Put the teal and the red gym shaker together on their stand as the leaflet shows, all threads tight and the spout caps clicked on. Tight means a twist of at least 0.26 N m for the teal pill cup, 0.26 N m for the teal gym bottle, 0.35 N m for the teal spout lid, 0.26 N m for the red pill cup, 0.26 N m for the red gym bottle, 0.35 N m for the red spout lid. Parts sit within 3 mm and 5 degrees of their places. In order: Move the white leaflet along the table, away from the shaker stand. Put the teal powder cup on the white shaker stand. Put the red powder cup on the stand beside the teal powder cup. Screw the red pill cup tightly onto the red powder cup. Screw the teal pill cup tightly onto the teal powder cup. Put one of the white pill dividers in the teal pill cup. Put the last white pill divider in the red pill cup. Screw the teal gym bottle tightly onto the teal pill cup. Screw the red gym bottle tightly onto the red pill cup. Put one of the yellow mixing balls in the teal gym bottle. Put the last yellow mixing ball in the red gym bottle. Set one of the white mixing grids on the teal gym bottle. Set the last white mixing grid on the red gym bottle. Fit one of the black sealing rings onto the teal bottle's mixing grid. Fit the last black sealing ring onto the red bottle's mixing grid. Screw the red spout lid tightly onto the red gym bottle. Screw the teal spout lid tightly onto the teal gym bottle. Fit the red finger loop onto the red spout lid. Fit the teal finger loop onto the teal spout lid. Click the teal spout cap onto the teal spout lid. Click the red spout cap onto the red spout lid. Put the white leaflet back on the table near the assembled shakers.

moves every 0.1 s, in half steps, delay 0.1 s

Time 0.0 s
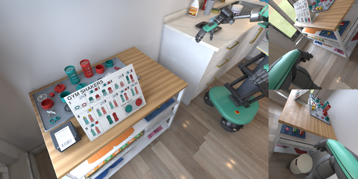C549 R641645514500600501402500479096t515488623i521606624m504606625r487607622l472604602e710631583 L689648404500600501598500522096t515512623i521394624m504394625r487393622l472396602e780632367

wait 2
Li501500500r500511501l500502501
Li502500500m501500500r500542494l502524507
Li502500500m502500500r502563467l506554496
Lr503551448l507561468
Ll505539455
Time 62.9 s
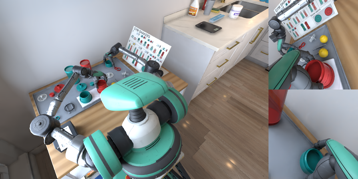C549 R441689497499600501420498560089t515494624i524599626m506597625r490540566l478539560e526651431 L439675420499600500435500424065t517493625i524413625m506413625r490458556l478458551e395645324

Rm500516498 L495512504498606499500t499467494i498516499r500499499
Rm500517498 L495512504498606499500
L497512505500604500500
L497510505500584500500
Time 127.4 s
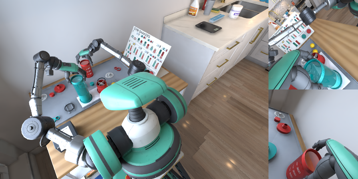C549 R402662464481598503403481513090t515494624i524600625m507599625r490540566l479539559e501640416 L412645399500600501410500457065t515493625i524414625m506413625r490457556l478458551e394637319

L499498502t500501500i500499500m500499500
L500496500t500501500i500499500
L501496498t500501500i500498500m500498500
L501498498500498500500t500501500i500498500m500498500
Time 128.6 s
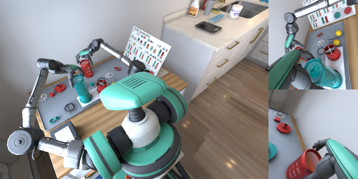C549 R402662464481598502403481513090t515494624i524600625m507599625r490540566l479539559e501639416 L412644399500600499478499402086t515503624i524403625m506403625r490460564l479461558e390634303

L501498503500396500500r500500501l500500501
L502498501500396500500
L502500501499396502500e527454546
L499500502499396502500
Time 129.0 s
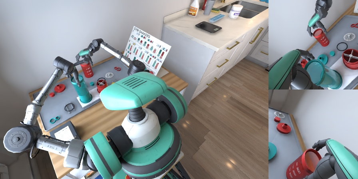C549 R402662464481598502403481513090t515494624i524600625m507599625r490540566l479539559e501639416 L412644399501600500553499415086t515503624i524403625m506403625r490460566l479461559e393626304

L499500502497396501500e547442562
L502500501497398501500e561428557
L501498498497416501500e557440547
L501496498499440502500e545458534
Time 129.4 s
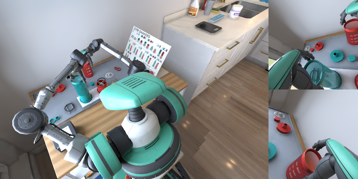C549 R402662465481598502403481513090t515494624i524600625m507599625r490540566l479539559e501640416 L411644400501600500597499477086t515503624i524403625m506403625r490460566l479461560e402614316

L498498499499468502500
L500498500
hold
hold
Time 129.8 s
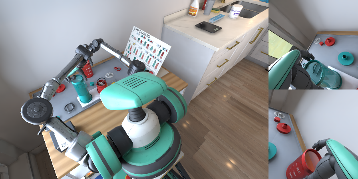C549 R402662464481598502403481513090t515494624i524600625m507599625r490540566l479539559e501639416 L411644400500600500600500505086t515503624i524403625m506403625r490460566l479461560e408609320

Lt500497500i500503500m500503500
Lt500492500i500508500m500509500
Lt500488500i500512500m500512500
Lt499489500i500512500m500512500
